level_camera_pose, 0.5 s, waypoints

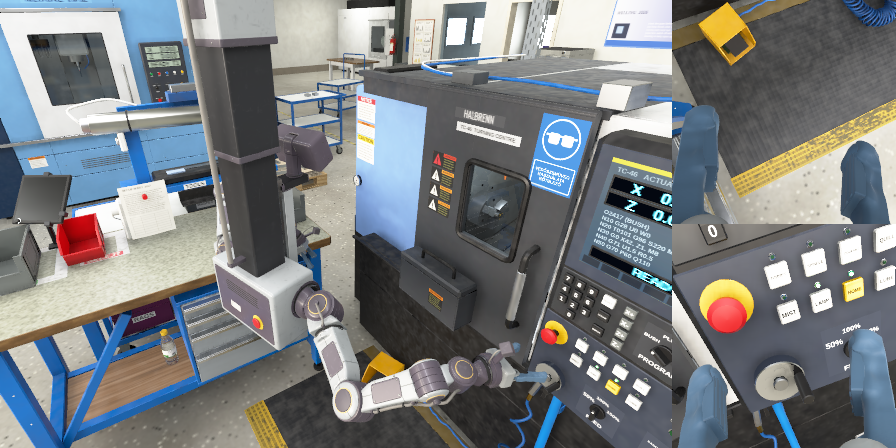R 421 691 611, 96 9 26, 26 0 -97, 72. L -113 853 1279, 51 86 -8, -9 -4 -99, 72. Base. Camera 892, -1 47 88, 100 2 0
R605673403596509526526500403072 L472713570551586492491496401072 B500500500

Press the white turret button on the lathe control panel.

done
